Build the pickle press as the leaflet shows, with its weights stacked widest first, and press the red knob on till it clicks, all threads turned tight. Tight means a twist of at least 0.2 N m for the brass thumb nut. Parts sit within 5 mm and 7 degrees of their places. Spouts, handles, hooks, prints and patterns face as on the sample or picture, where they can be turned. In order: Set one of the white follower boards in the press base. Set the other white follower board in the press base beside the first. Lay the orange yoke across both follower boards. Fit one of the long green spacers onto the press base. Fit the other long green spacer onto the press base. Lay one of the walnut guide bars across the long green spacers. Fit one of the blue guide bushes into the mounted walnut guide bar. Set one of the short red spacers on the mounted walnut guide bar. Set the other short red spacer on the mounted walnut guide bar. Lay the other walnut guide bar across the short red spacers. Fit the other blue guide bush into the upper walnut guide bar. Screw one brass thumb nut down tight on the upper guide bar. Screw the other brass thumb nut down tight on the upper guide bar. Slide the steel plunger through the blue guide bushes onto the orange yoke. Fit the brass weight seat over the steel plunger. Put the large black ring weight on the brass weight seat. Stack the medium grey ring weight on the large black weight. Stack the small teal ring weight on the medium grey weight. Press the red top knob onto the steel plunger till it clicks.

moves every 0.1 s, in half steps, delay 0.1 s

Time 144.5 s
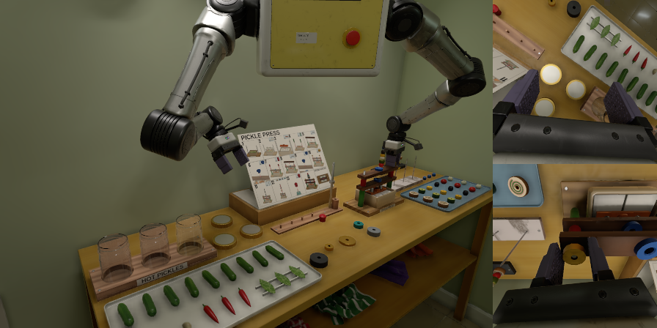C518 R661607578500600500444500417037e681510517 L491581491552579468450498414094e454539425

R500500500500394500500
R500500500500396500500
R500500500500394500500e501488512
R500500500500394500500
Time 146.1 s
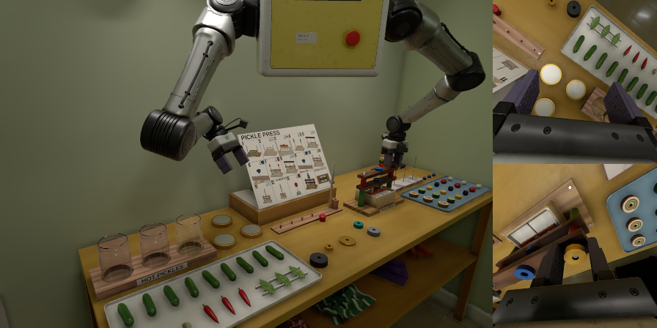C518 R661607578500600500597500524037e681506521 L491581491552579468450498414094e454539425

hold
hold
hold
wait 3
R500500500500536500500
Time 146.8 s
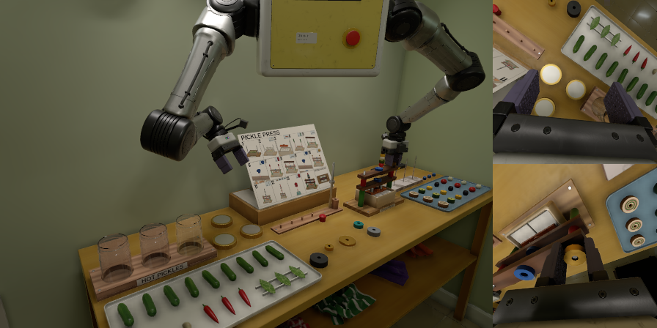C518 R662607578500600500597500524028e681506521 L491581491552579468450498414094e454539425

R500500500500574500500e501498498
R499500498500594500500
R499500498500602500500
R499500498500606500500
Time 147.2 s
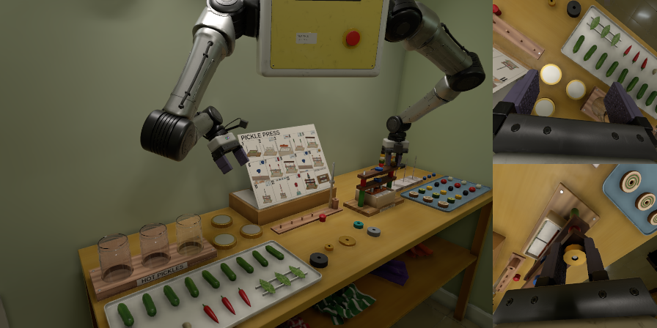C518 R662607578500600500595500469028e681507520 L491581491552579468450498414094e454539425

R498500501500606500500
R498500501500606500500
R498500501500606500500
R498500501500608500500e499502498
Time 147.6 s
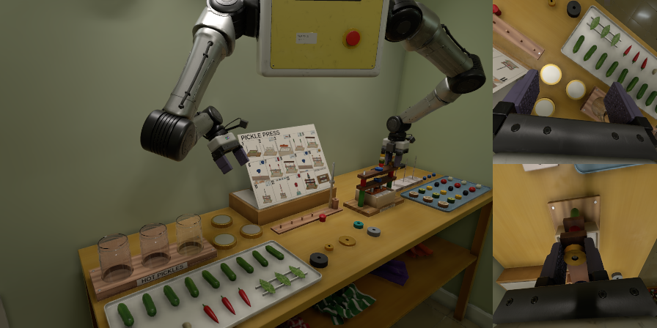C518 R662607578500600500543500410028e681508518 L491581491552579468450498414094e454539425

R498500501500608500500
R498500501500606500500
R498500501500606500500
R498500501500606500500
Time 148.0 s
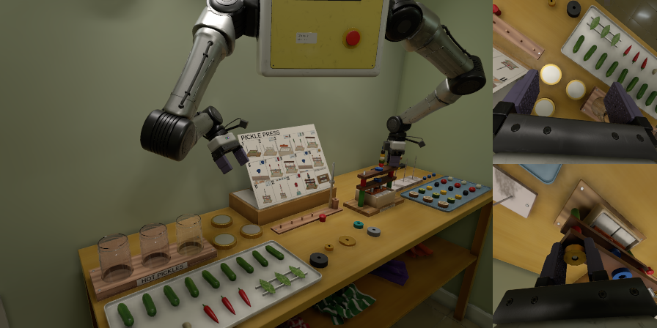C518 R662607578500600500464500407028e681509517 L491581491552579468450498414094e454539425

R498500501500606500500
R498500501500606500500
R499500502500606500500
R499500502500606500500e499504498
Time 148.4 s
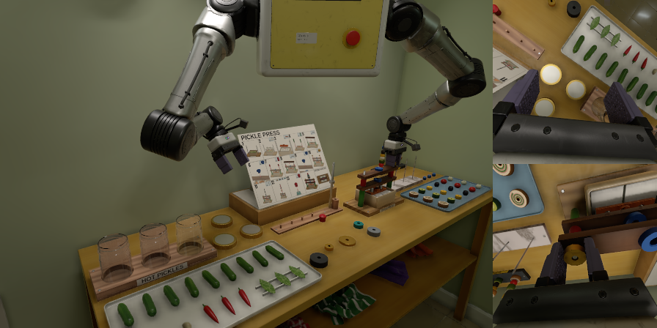C518 R662607578500600500408500461028e680511516 L491581491552579468450498414094e454539425

R499500502500608500500
R499500502500608500500
R499500502500606500500
R501500502500606500500
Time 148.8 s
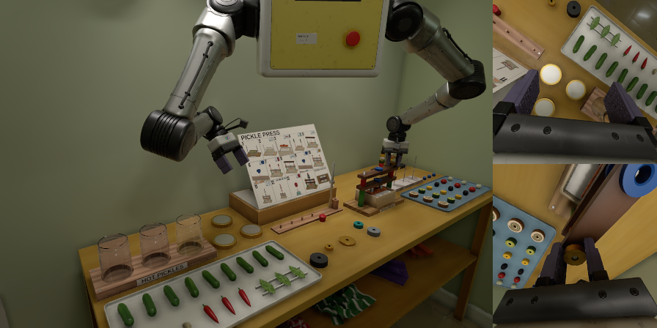C518 R662607578500600500409500540028e680513514 L491581491552579468450498414094e454540425

R501500502500606500500
R501500502500606500500
R501500502500606500500e497506497
R501500502500598500500
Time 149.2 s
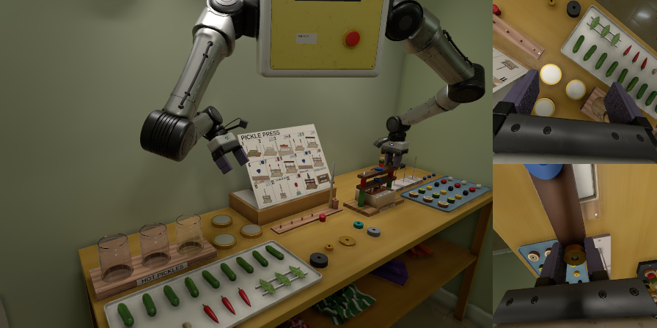C518 R661607578500600500466500594028e679515513 L491581491552579468450498414094e454539425

R501500502500584500510
R501500502500550500508
R500500500500516500500
hold
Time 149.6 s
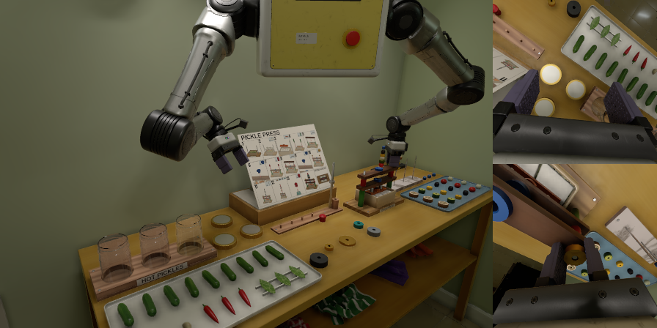C518 R661607578500600500514500599028e679516512 L491581491552579468450498414094e454539425

R500500500500500500500
hold
hold
hold
hold
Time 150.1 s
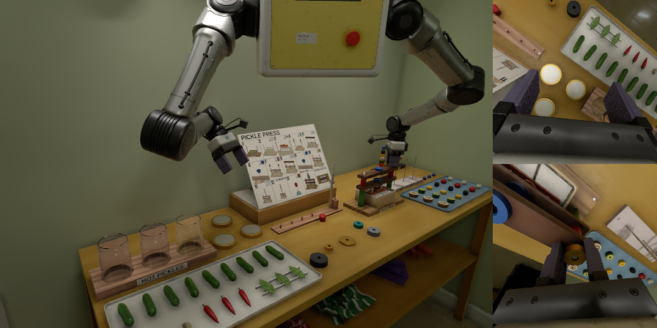C518 R661607578500600500516500599034e679516512 L491581491552579468450498414094e454539425

hold
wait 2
R500500500500464500500
R500500500500426500500
R501498502500406500500
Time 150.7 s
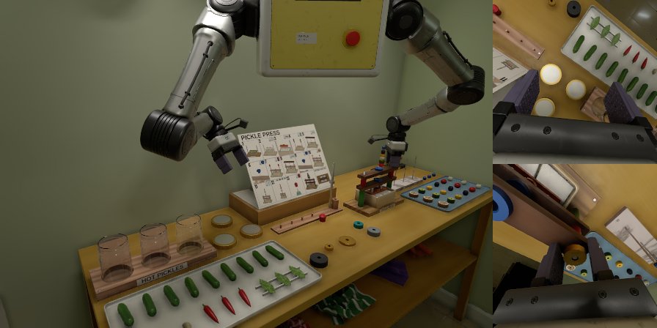C518 R661607578500600500505500600036e679516512 L491581491552579468450498414094e454539425

R500498500500398500500
R500500500500394500500
R502502499500394500500
R501500502500394500500e503486512
